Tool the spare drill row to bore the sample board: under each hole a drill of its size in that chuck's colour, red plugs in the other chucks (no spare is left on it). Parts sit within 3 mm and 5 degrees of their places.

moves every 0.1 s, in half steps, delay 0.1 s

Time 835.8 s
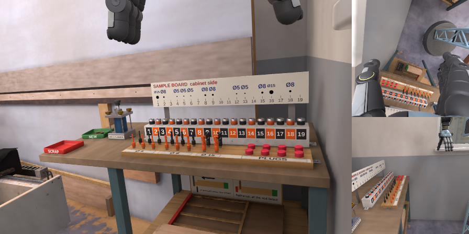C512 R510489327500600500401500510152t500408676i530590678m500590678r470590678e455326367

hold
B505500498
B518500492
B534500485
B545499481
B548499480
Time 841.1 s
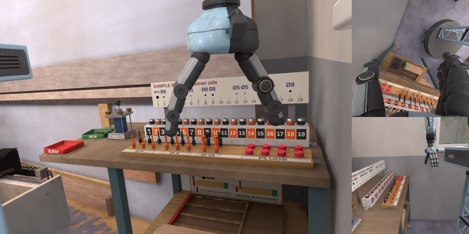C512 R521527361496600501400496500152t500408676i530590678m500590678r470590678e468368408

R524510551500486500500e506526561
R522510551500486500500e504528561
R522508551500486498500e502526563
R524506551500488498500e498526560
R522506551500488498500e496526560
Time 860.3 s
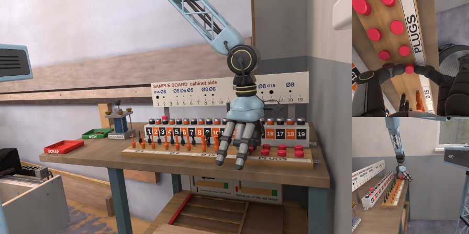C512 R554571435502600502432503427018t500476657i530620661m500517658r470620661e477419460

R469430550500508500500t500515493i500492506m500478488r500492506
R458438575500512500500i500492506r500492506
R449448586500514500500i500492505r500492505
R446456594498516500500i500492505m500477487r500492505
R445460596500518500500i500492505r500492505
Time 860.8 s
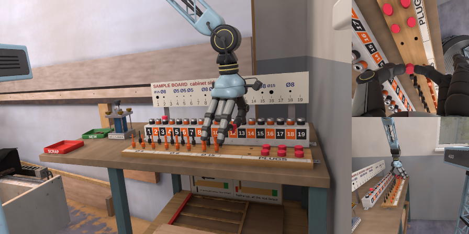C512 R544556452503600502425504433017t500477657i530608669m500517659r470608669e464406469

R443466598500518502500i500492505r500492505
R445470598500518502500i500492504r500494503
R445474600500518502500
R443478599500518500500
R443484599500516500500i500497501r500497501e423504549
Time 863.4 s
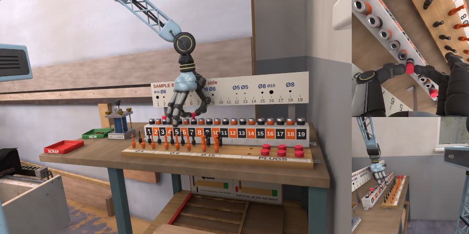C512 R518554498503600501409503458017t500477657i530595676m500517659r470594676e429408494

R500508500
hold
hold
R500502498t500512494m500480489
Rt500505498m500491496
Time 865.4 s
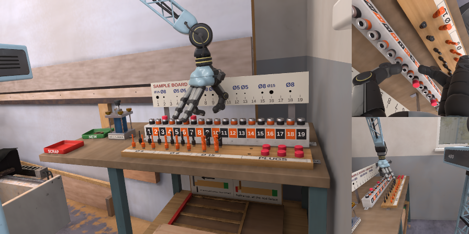C512 R535550479503600501409503458036t500469658i530621660m500528660r470624658e446407484

R571510422i500503497
R569514422
R571516422
R569522422
R568528424
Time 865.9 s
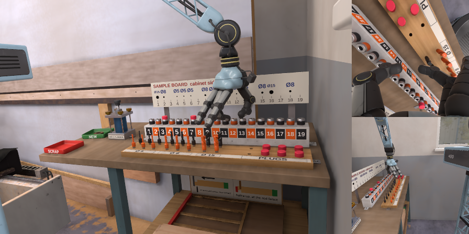C512 R552552460503600501409503458036t500469658i530625657m500528660r470625657e460412476

R566536428
R559544433500502500500
R543548451
R526548471
R511538489
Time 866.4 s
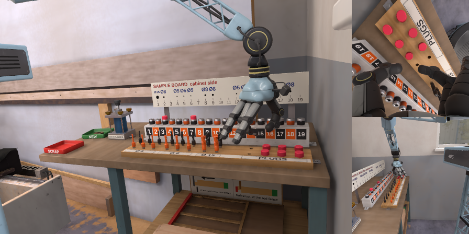C512 R567562443502600501409502458036t500469658i530625657m500528660r470625657e476424465

R502524496
R500512500
hold
R500502502
hold
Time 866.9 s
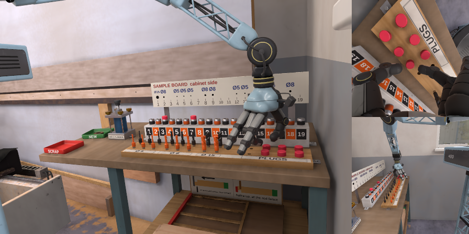C512 R569569441502600501409503458036t500469658i530625657m500528660r470625657e478429463

hold
hold
R500508500t500502500m500499501
R500520500t500505500m500495501
R500526500m500495500e504522502
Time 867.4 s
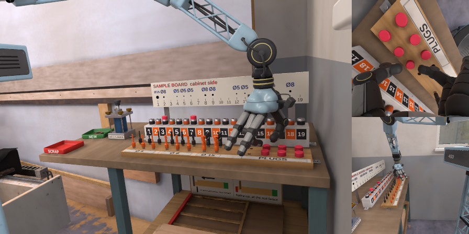C512 R569570442502600501409503458035t500470658i530625657m500528660r470625657e478429463

R500520500t500504500m500494500e502516502
R498512500t500503500m500494500e500508502
R500504500t500503500m500495500e500502500
R500502500t500503500m500494500e500504502
Rt500504500m500498500
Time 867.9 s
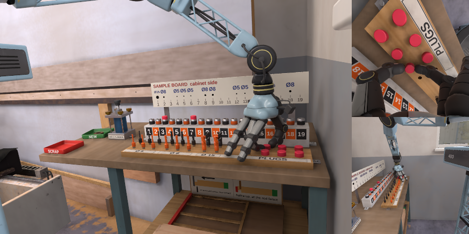C512 R569574442502600501409503458022t500475659i530625657m500520660r470625657e479433463

Rt500504497i500497503m500491496r500497503
R500498500t500510494i500493506m500483490r500493506
R500480500t500514491i500493506m500475484r500493506
R498456504i500492506m500477486r500492506
R488432517t500515493i500492506m500476486r500492506
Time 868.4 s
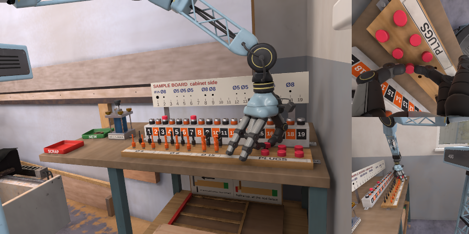C512 R569570442503600501409503458017t500477657i530618663m500517659r470618663e478430464

R478420533i500492506r500492506
R465424556t500514493i500492505r500492505
R452438574i500492505r500492505
R445452584i500492505r500492505
R444460588500498500500i500492505r500492505
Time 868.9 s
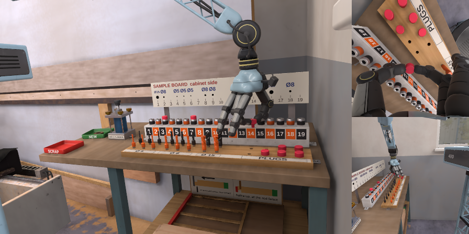C512 R561554455503600501409503458017t500478657i530606671m500517659r470607670e468417470

R444470590i500493504r500492504
R442476591e433484548
R440484593e433490548
R442490589m500475486r500496501
R452500576
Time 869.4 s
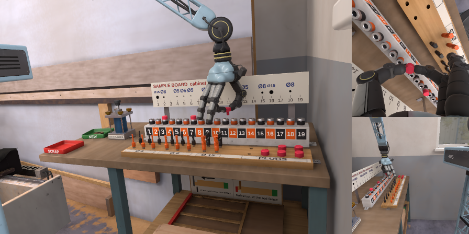C512 R545547478503600502409504458017t500478657i530599675m500517659r470597675e451410482

R464512558
R480518532
R493518511
R500514498
hold
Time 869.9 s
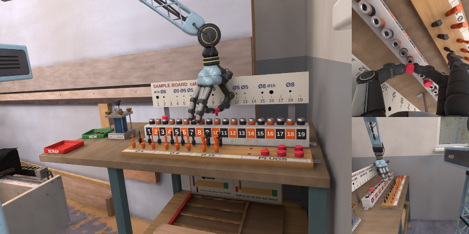C512 R539550488503600501409503458017t500478657i530599675m500517659r470594676e444412488

R500502500
hold
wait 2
R500504500
R500510502
R500512502
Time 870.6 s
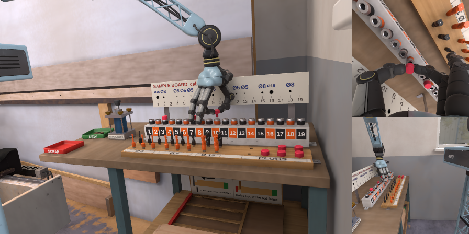C512 R539551488503600502409503458017t500478657i530599675m500517659r470594676e444412488

R498512500
R498510500
R500510500
R502510502
R500512500
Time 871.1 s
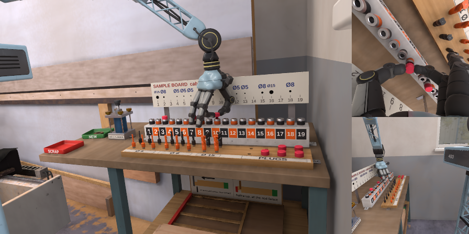C512 R539554488503600501409503458017t500478657i530599675m500517659r470594676e445414488

R500508500
R500504500
hold
hold
R500502500t500509496m500483491
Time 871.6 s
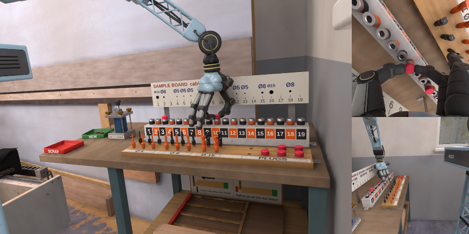C512 R539556488503600502409503458017t500478657i530599675m500517659r470594676e446415488

Rt500502499m500495498
Rt500499500m500499500
Rm500501500
Rt500500499
Rt500499499m500500499
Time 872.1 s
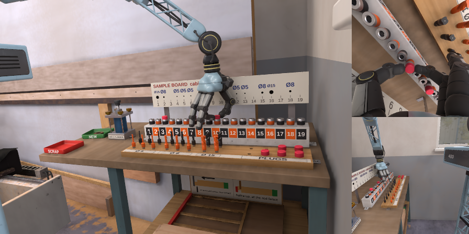C512 R539556488503600502409503458021t500476657i530599675m500519660r470594676e446415488

R500498500t500496500i500503498m500503499r500504498
R500492500t500492501i500513492m500509499r500514493
R502480498t500492501i500516490m500510500r500517491
R506470489500498500500t500496501i500516489m500506501r500520488
R518474458500494500500t500499500i500514490
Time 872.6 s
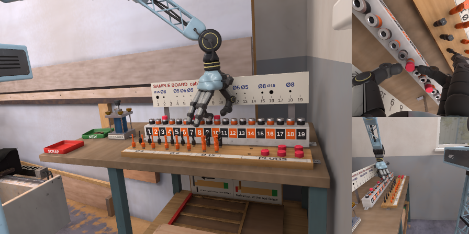C512 R539553488503600502409503458036t500469658i530611667m500528659r470608669e445414488

R530484427500490500500t500501500i500510492r500511492
R541498404500486500500i500506495r500508494
R544508395500482500500i500503497
R544514393500480500500e563504450
R544516395500480500500r500501499
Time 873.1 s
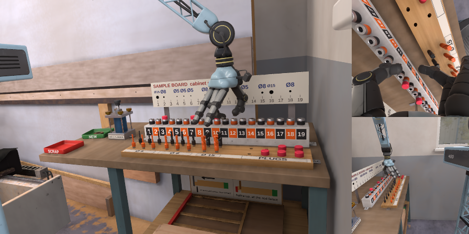C512 R548552467503600502415503447037t500469658i530624658m500529660r470624658e455410479

R544522397500480500500
R544526397500480500500
R544534397500480500500
R541540404500482500500
R532544423500484500500
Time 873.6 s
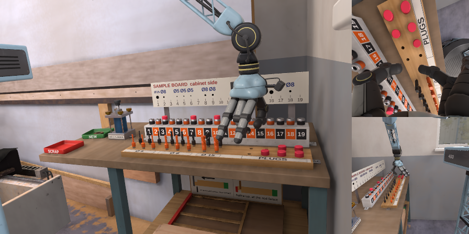C512 R560559440502600502427503432037t500469658i530624657m500529660r470625657e472413464

R523544447500486500500
R512538473
R503526490
R498514500
R500506502
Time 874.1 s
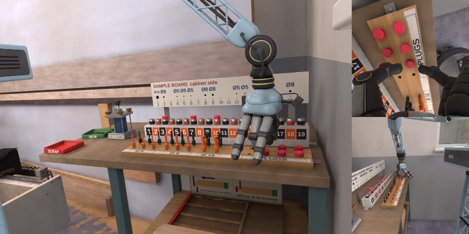C512 R564569431502600503432503427037t500469658i530624657m500529660r470625657e482421455

hold
R500500500
hold
hold
R500510502t500502500m500498500
R500520502t500505500m500495500
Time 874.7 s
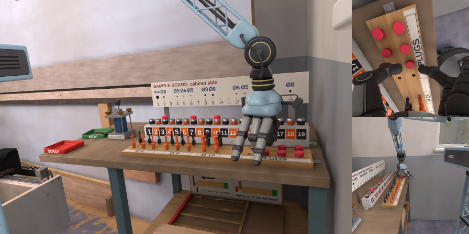C512 R564569430502600502432503427037t500469658i530624657m500529660r470625657e482421455

R500524502m500495500
R500520500t500504500m500495500
R498514498t500503500m500495500
Rm500495500
R500500500t500503500m500495500
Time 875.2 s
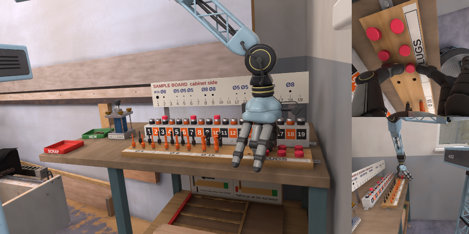C512 R564574431502600502432503427025t500474658i530624657m500522660r470625657e483425455

Rt500504500m500495500
Rt500501499m500496499r500499500
R500498500t500507496i500495504m500487493r500496504
R500480500t500512492i500493506m500479487r500493506
R499458504t500514492i500492506m500477486r500492506
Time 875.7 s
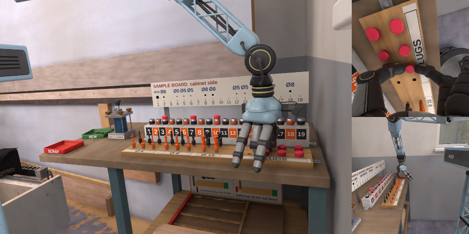C512 R564574431502600502432503427019t500476658i530623658m500518660r470624658e483425455

R493436523500504500500t500515492i500492506m500476486r500490508
R484430548500508500500t500515493i500492506m500476487r500494505e454456540
R476436576498512500500i500492505r500497502
R470446589498516500500i500492505r500498501
R469456597500518500500i500492505r500498501
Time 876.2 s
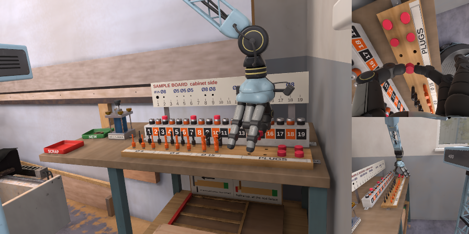C512 R561559440502600502428503431017t500477657i530611667m500517659r470610669e474415462

R467462599500518500500i500492505r500496502
R467468603500518502500i500492504r500495503
R466472605500518502500i500491504m500476486r500495503
R467478603500516500500r500495503
R467482599500516500500
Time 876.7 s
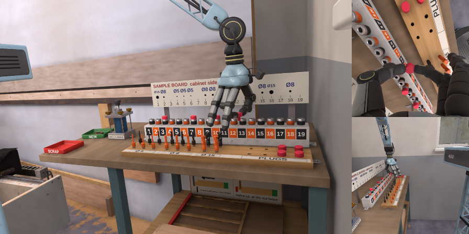C512 R552549468502600502417503445017t500478657i530597675m500517659r470603673e456411478

R473494585500514500500
R479506566500510500500
R487516535500506500500
R494516513
R500512502
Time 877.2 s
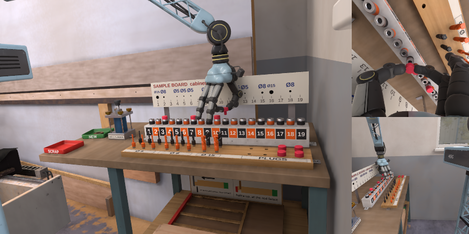C512 R546549485503600501412503453017t500478657i530595676m500517659r470601674e450413485

R502506500
hold
hold
R500500498
R500506498
R500510498
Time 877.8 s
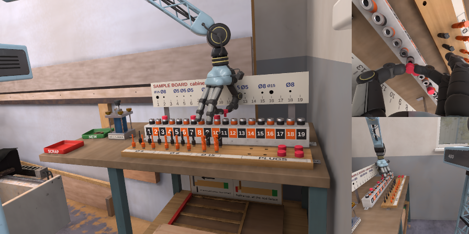C512 R546551485503600501412503453017t500478657i530595676m500517659r470601674e450414485

R500512500
R502510500
R500510500
R500510500
R500514500
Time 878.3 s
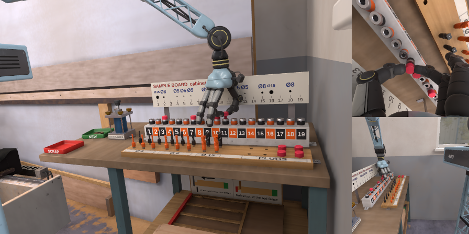C512 R547553485503600501412503453017t500478657i530595676m500517659r470601674e451416485

R502514498
R500508498
R500504500
hold
hold
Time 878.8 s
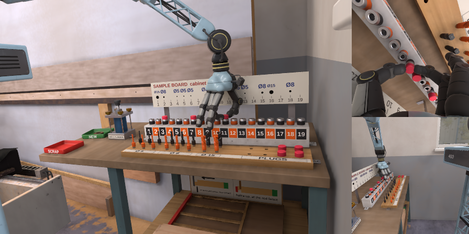C512 R547556485503600501412503453017t500478657i530595676m500517659r470601674e452417485

hold
Rt500508496m500486493
Rt500501500m500498500
R500502500t500499500m500499500
Rm500500499
R500502500t500499499m500500499
Rm500501500
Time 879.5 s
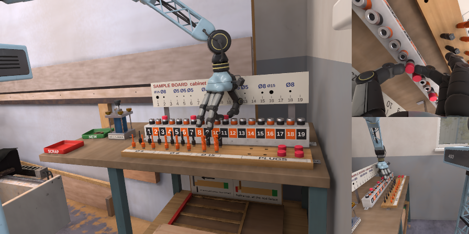C512 R547556485503600501412503453020t500476657i530595676m500519660r470601674e452418485

R500498500t500496500i500502499m500504500r500502499
R500492498t500491500i500514493m500510500r500512492
R502480498i500517491m500510500r500517488e494492501
R505470493t500496501i500520488m500506501r500517487e494484497
R520474468t500500501i500516489m500501501r500513490e512488485
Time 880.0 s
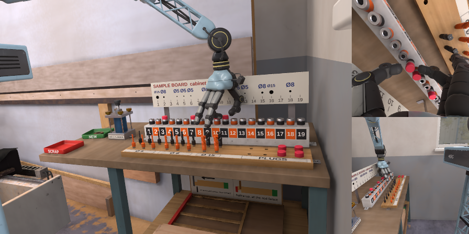C512 R547554485503600501412503453037t500468657i530609669m500529660r470613666e451417485

R540484439500502500500i500512491m500499500r500508494e534496472
R555500418e551508462
R560508411500504500500i500503497r500501499e560514457
R560514409e562520454
R562516411500504500500i500501499r500501499e563526452
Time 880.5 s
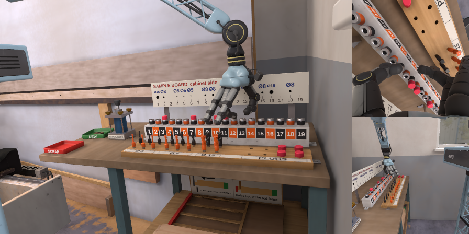C512 R559552467503600501411503455036t500469658i530623658m500529660r470624658e460417478

R560524411e561532451
R560528411500504500500e559536449
R557534415e559540447
R553540420502504498500e555544449
R542544439e544542457
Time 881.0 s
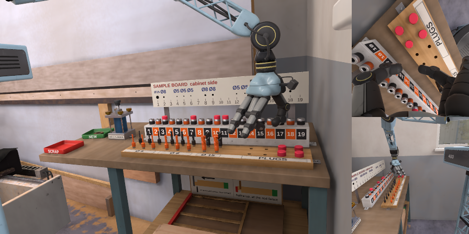C512 R574559444502600501410502457036t500469658i530625657m500529660r470625657e476425465

R528546457500502498500
R513536479
R503524492
R500512500
hold
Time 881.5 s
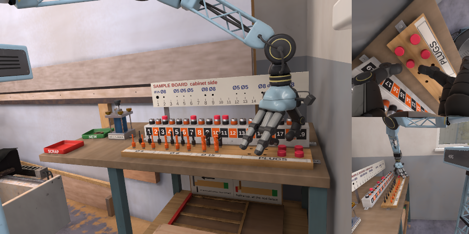C512 R579568437503600502409503458036t500469658i530625657m500529660r470625657e484434458

hold
R500500500
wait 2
R500510502t500504500m500497500
R500520502t500505500m500495500
R498526500
